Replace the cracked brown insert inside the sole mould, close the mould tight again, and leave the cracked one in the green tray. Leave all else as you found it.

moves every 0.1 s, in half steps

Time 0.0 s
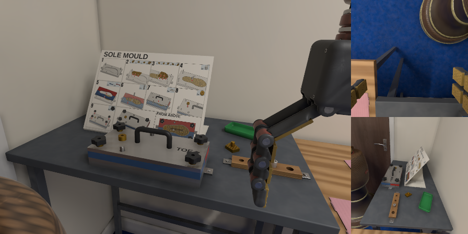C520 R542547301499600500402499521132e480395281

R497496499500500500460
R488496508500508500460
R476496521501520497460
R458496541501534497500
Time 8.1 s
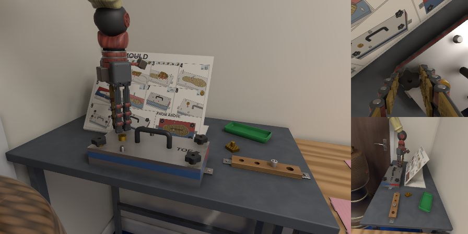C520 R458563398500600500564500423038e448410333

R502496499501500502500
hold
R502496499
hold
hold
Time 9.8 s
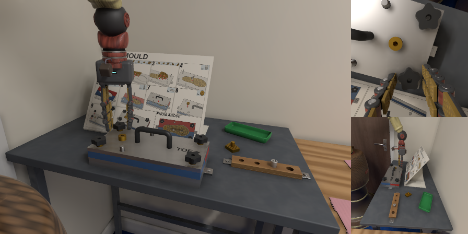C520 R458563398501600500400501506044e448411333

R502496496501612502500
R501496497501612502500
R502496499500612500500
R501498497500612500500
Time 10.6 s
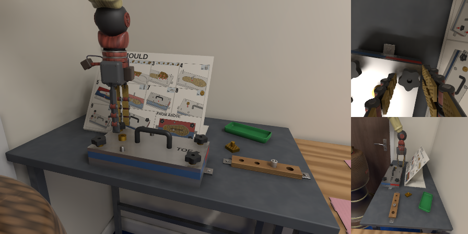C520 R458563398500600500507500600044e448411333

R501496497500612500500
R501496497500610500479
R501498497501610502500
R501498497501604502500
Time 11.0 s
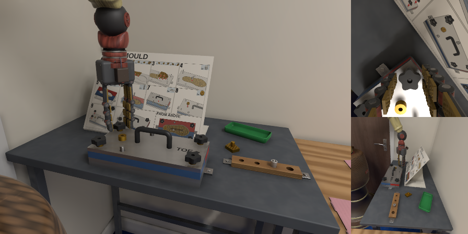C520 R458563398500600500584500554042e448411333

R502498496500566500500
R502496499500524500500
hold
hold
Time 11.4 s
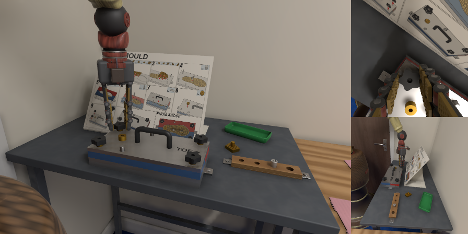C520 R458563398500600500593500537034e448411333

hold
hold
hold
R501496497500454500500
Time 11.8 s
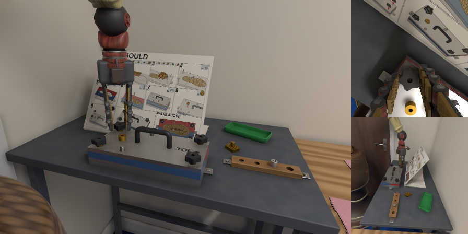C520 R458563398500600500592500540033e448411333

R501496497500408500500
R502496499500390500500
R502496499500388500500
R502496499500388500500
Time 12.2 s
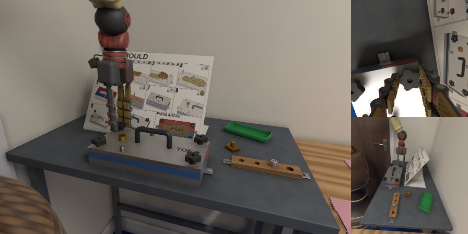C520 R458563398500600500533500594033e448411333

R502496499500388500500
R502496499502388499500
R502496499502388499500
R501496497502388499500
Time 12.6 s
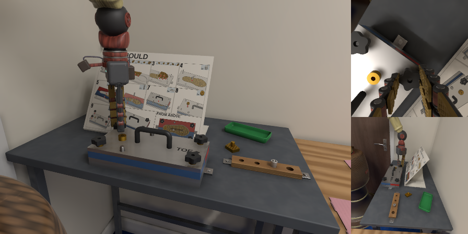C520 R459563398500600500462500592033e449411333

R501496497502388499500
R501496497500388500500
R501496497500388500500
R501496497499388498500
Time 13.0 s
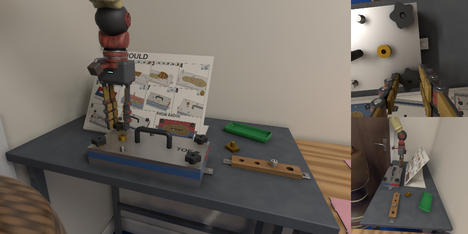C520 R459563398500600500403500523033e449411332

R501496497501388497500
R501496497502388499500
R501496497501388497500
R501496497501386497500
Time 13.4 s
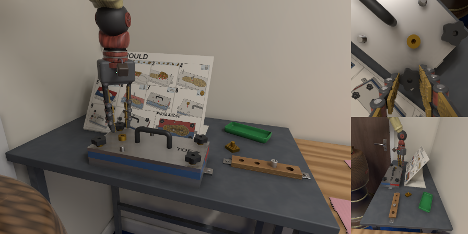C520 R459563398500600500418500443033e449411332

R501496497501388497500
R501496497501388497500
R501496497501388497500
R501496497502388499500
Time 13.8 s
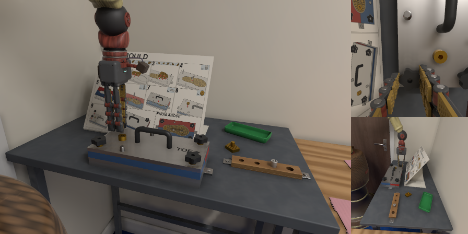C520 R458563398500600500487500401033e448411332

R501496497502388499500
R501496497502388499500
R501496497502396499511
R501496497502432499500
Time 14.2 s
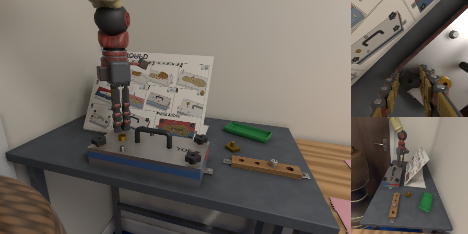C520 R458563398500600500555500417033e448411332

R501496497500470500500
hold
hold
hold
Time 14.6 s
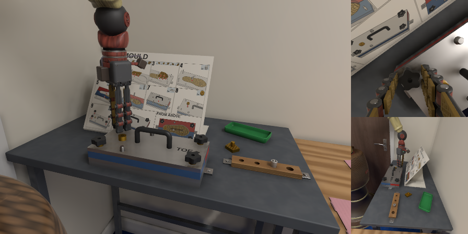C520 R458563398500600500566500425044e448411332

hold
hold
hold
hold
R502496496503546501500
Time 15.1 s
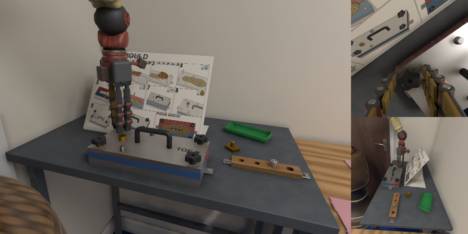C520 R458563398500600500563500422044e448411332

R502496496503592501500
R502496496500612500500
R502498499498612501500
R502498499501612502500
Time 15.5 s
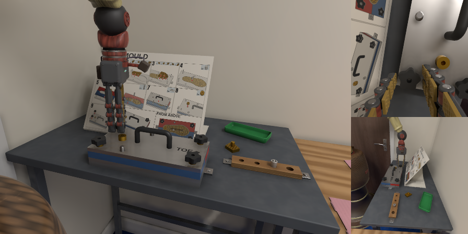C520 R458563398500600500486500401044e448411332

R502498499501612502500
R501496497500612500500
R501496497500612500500
R502496499500612500500
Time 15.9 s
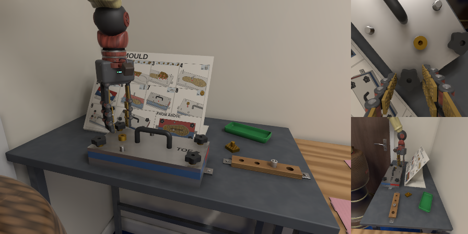C520 R458563398501600500417501445044e448411332

R503496498501612502500
R503496498501612502500
R501496497501612502500
R501496497500612500500
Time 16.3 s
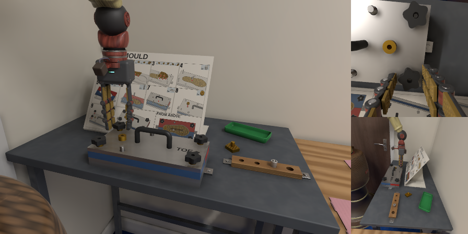C520 R458563398500600500403500525044e448411332

R501498497500612500500
R501498497501612502500
R501496497501612502500
R502496499501612502500
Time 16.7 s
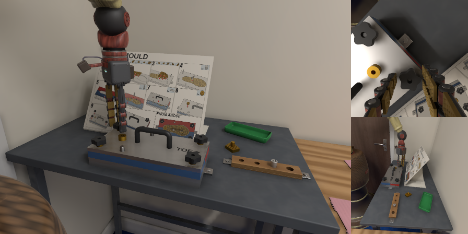C520 R458563398500600500454500589044e448411332

R502496499501610502500
R501498497501610502500
R501496497500612500500
R501496497498612501500
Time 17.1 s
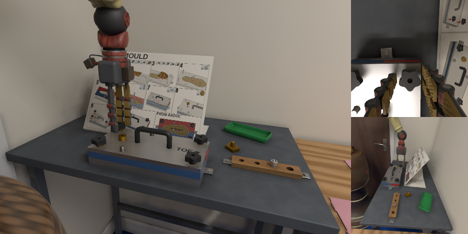C520 R458563398500600500535500594044e448411332

R502496499501612502479
R502498499501612502500
R501498497500604500500
R501498497500566500500
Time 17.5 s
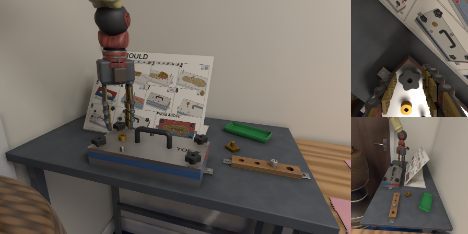C520 R458563398500600500590500543044e448411332

Re504492517
hold
R502496496500500500500
hold
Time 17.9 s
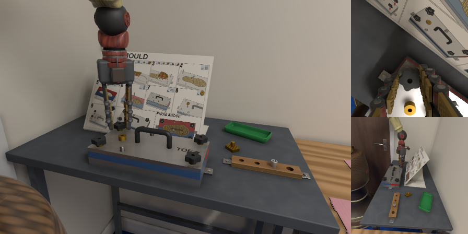C520 R458563398500600500592500539034e448410333

hold
R502496496500454500500
R502496496500406500500
R502496496500388500500
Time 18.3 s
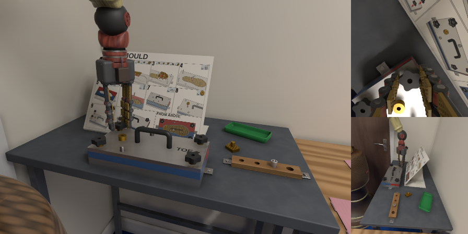C520 R458563398500600500574500567033e448410333

R502496496500386500500
R502496496500386500500
R503496498502388499500
R503496498502388499500
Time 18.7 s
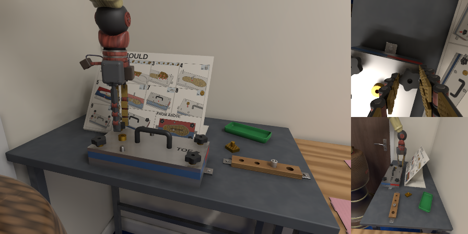C520 R458563398499600500489500599033e449410333

R503496498501388497500
R502496499501388497500
R502496499500388500500
R502496499500388500500
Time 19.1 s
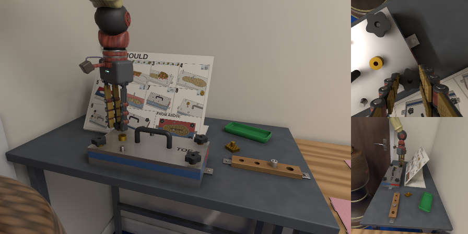C520 R458563397500600499419500559033e449410333

R502496499502388499500
R502496499502388499500
R502496499501388497500
R500496500501388497500
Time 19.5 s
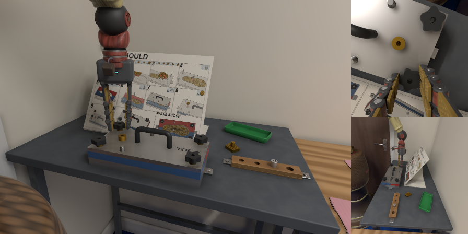C520 R459563398500600500402500479033e448410333

R500496500502388499500
R500496500502388499500
R499496498501388497500
R499496498502388499500
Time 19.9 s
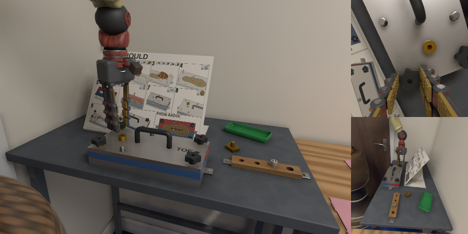C520 R459563398500600499450499413033e448411333

R499496498502388499500
R499496498502388499500
R499496498502388499500
R499496496502388499500
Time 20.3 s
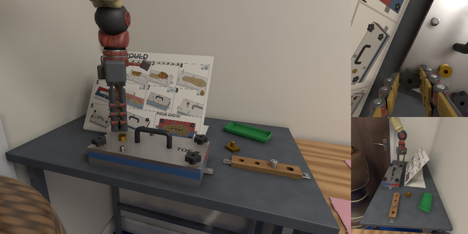C520 R459563398500600500531500405033e448411333

R499496496502396499511
R499496496500432500500
R499496496501470502500
hold
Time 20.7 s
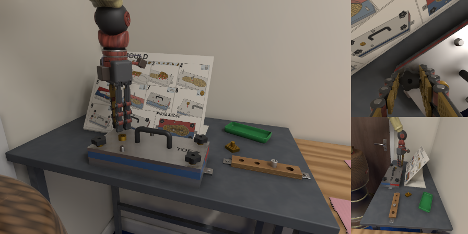C520 R459563398500600500568500426033e448410332

hold
hold
hold
hold
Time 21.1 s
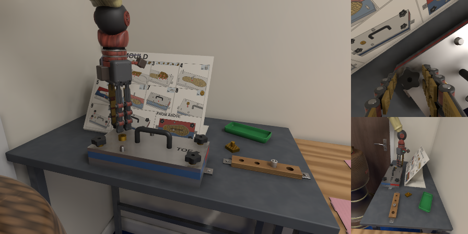C520 R458562398500600500567500426044e448410332

Re502500521
hold
R502498499
hold
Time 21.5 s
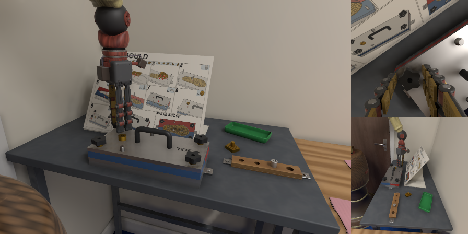C520 R458563398500600500567500426044e448410333

R502496496500508500500
R502496496500546500500
R502496499500588500500
R502498499500608500500
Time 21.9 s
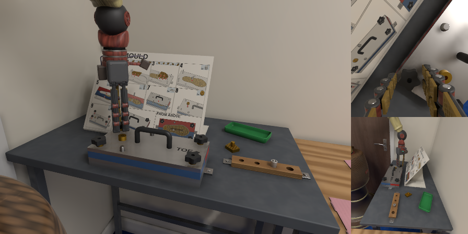C520 R458563398500600500529500404044e448410333

R501498497500612500500
R501496497500612500500
R502496499501612502500
R502496499501612502500
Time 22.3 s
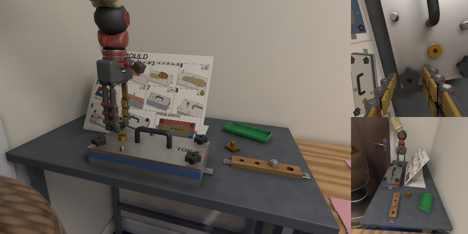C520 R458563398500600500448500414044e448410333

R502498496500612500500
R501496497500612500500
R501496497500612500500
R502496499501612502500
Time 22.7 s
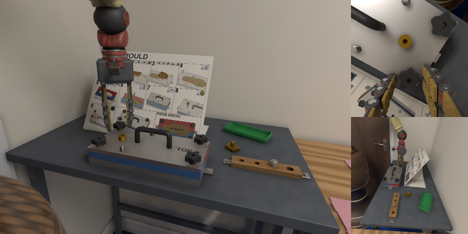C520 R458563398501600500402501481044e448410333

R502498496501612502500
R502498496500612500500
R501498497500612500500
R501496497501612502500
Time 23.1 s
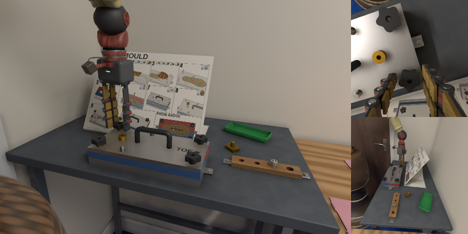C520 R458563398501600500414501552044e448410333

R501496497501610502500
R502496499501610502500
R502498499501612502500
R501498497501612502500
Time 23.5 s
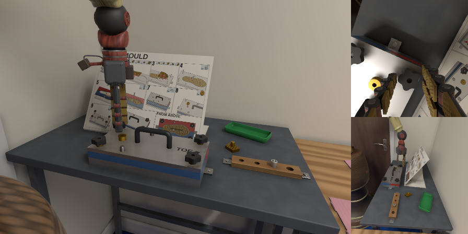C520 R458563398500600500491500600044e448410333

R501496497498612501500
R501496497498612501500
R502496499501612502479
R501498497503612501500
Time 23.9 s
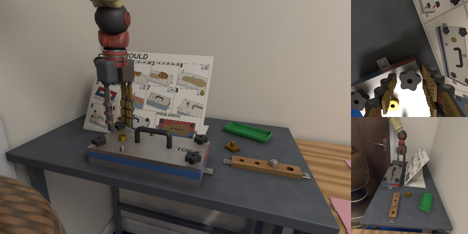C520 R458563398500600500560501580044e448410333

R502496496500604500500
R501496497500566500500
hold
R502498499
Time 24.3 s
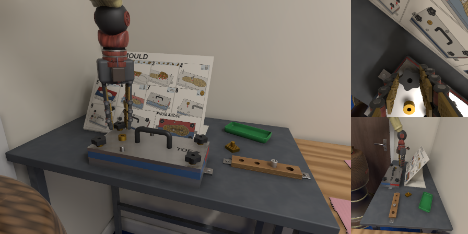C520 R458563398500600500591500541034e448410332

hold
R502498496500500500500
hold
hold
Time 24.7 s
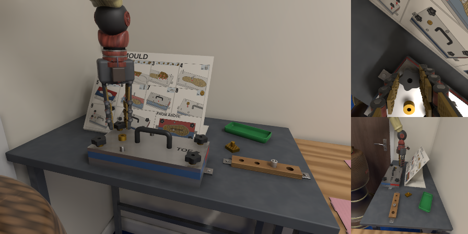C520 R458563398500600500591500541033e448410332

R501498497500454500500
R502498496500408500500
R502498496500388500500
R501498497499388498500
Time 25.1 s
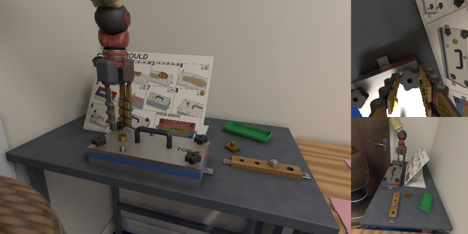C520 R458563398500600500548500588033e449410332

R502498499499388498500
R502498499500388500500
R502498499500388500500
R502498499500388500500
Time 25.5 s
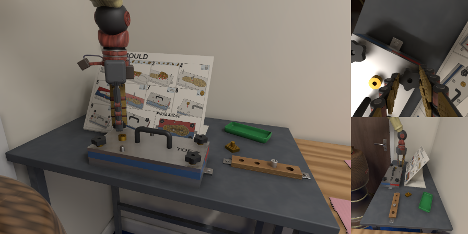C520 R458563398500600499467501594033e448410333

R502498499500388500500
R502498499500388500500
R502498499500388500500
R502498499502388499500
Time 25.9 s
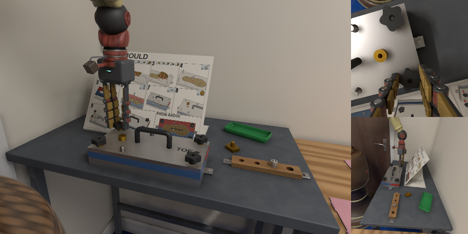C520 R459562398500600499412500548033e448410333

R501498497502388499500
R501498497500388500500
R501498497500388500500
R501498497502388499500
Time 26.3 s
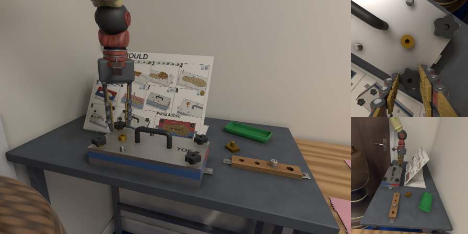C520 R459562398500600500410500457033e448410332

R501498497501388497500
R501498497501388497500
R501498497502388499500
R501498497502388499500
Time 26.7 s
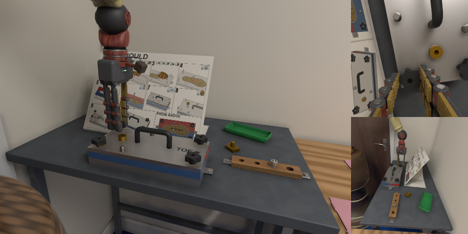C520 R459562398500600500471500404033e448410332

R501498497502388499500
R501498497502388499500
R501498497502388499500
R501498497502396499511
